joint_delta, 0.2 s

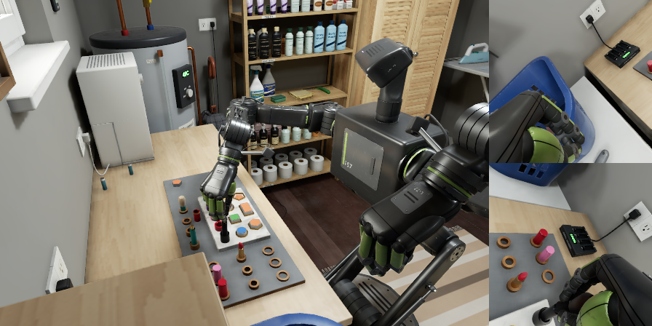R joints 99 27 -83 93 76 -67 33, 564 -12 119, 3 0 -100, 80 60 2, 7, tips 15 35 123, 23 57 124, 8 58 125, -10 43 56, -22 42 51. L joints 131 69 -87 84 96 -94 6, 476 420 305, 1 1 -100, -98 19 0, 0, tips 15 -41 123, 24 -49 125, 6 -50 125, -10 -41 61, -22 -40 55. Torso joints 339. Camera 786 659 674, -34 -80 -49, -91 41 -3

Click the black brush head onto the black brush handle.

R488498491498496504499493t504531486i498490496m498483491r500499501l500500500 L499497499495500501498500t501498499i499501499m500501499r500500500l500499500
